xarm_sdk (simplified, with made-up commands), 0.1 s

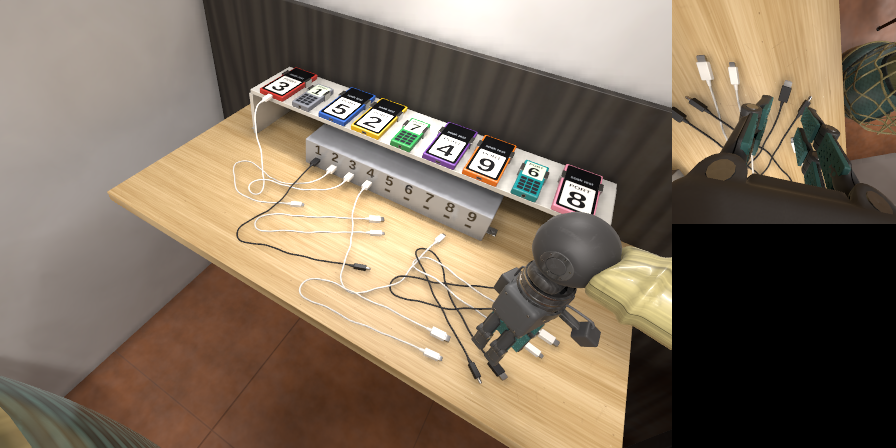R 464 -417 873, 0 0 -100, -60 80 0, 40. Camera 146 -172 1427, 68 7 -73, 17 -98 6
arm.set_servo_cartesian([464.0, -417.4, 873.0, -179.9, 0.0, -143.2])
arm.set_gripper_position(304)

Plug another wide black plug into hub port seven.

arm.set_servo_cartesian([466.9, -419.5, 851.6, -179.9, 0.0, -143.2])
arm.set_gripper_position(198)
